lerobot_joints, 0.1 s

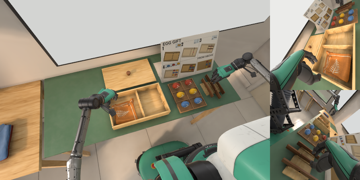R joints 59 63 -57 64 119 -86 -100, 479 -388 72, 1 11 -99, -4 99 11, 22, tips 15 28 124, 24 65 125, 6 65 125, -10 40 67, -21 39 60. L joints 56 83 -50 105 102 -57 -29, 481 338 172, 0 0 -100, -72 70 1, 42, tips 15 -18 124, 24 -75 125, 7 -75 125, -10 -40 66, -21 -39 60. Torso joints 255. Base. Camera 157 303 909, 44 -14 -89, -28 -96 1
{"right_j1.pos": 58.7, "right_j2.pos": 62.8, "right_j3.pos": -57.3, "right_j4.pos": 63.9, "right_j5.pos": 119.3, "right_j6.pos": -86.4, "right_j7.pos": -99.7, "right_grip.pos": 23, "right_thumb_x.pos": 15.0, "right_thumb_y.pos": 28.3, "right_thumb_z.pos": 124.3, "right_index_x.pos": 23.5, "right_index_y.pos": 65.5, "right_index_z.pos": 125.1, "right_middle_x.pos": 6.4, "right_middle_y.pos": 65.3, "right_middle_z.pos": 125.0, "right_ring_x.pos": -9.8, "right_ring_y.pos": 40.0, "right_ring_z.pos": 66.5, "right_little_x.pos": -21.3, "right_little_y.pos": 39.1, "right_little_z.pos": 59.8, "left_j1.pos": 55.6, "left_j2.pos": 82.8, "left_j3.pos": -50.5, "left_j4.pos": 105.0, "left_j5.pos": 101.6, "left_j6.pos": -56.9, "left_j7.pos": -28.5, "left_grip.pos": 44, "left_thumb_x.pos": 14.9, "left_thumb_y.pos": -18.3, "left_thumb_z.pos": 124.2, "left_index_x.pos": 23.6, "left_index_y.pos": -75.1, "left_index_z.pos": 125.4, "left_middle_x.pos": 6.6, "left_middle_y.pos": -75.3, "left_middle_z.pos": 125.3, "left_ring_x.pos": -9.8, "left_ring_y.pos": -40.3, "left_ring_z.pos": 66.0, "left_little_x.pos": -21.4, "left_little_y.pos": -39.1, "left_little_z.pos": 59.6, "t1.pos": 255.0, "forward.pos": 0.0, "left.pos": 0.0, "turn_left.pos": 0.0}

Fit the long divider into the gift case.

{"right_j1.pos": 57.5, "right_j2.pos": 64.0, "right_j3.pos": -57.1, "right_j4.pos": 65.7, "right_j5.pos": 119.9, "right_j6.pos": -85.1, "right_j7.pos": -99.0, "right_grip.pos": 23, "right_thumb_x.pos": 15.1, "right_thumb_y.pos": 28.6, "right_thumb_z.pos": 124.3, "right_index_x.pos": 23.5, "right_index_y.pos": 65.4, "right_index_z.pos": 125.1, "right_middle_x.pos": 6.4, "right_middle_y.pos": 65.3, "right_middle_z.pos": 125.0, "right_ring_x.pos": -9.9, "right_ring_y.pos": 39.5, "right_ring_z.pos": 66.0, "right_little_x.pos": -20.7, "right_little_y.pos": 39.1, "right_little_z.pos": 59.3, "left_j1.pos": 55.6, "left_j2.pos": 82.9, "left_j3.pos": -50.4, "left_j4.pos": 105.1, "left_j5.pos": 101.7, "left_j6.pos": -56.8, "left_j7.pos": -28.5, "left_grip.pos": 44, "left_thumb_x.pos": 15.0, "left_thumb_y.pos": -18.1, "left_thumb_z.pos": 124.2, "left_index_x.pos": 23.6, "left_index_y.pos": -75.1, "left_index_z.pos": 125.4, "left_middle_x.pos": 6.6, "left_middle_y.pos": -75.3, "left_middle_z.pos": 125.2, "left_ring_x.pos": -9.8, "left_ring_y.pos": -40.4, "left_ring_z.pos": 66.1, "left_little_x.pos": -21.2, "left_little_y.pos": -39.1, "left_little_z.pos": 59.6, "t1.pos": 255.0, "forward.pos": 0.0, "left.pos": 0.1, "turn_left.pos": 0.0}
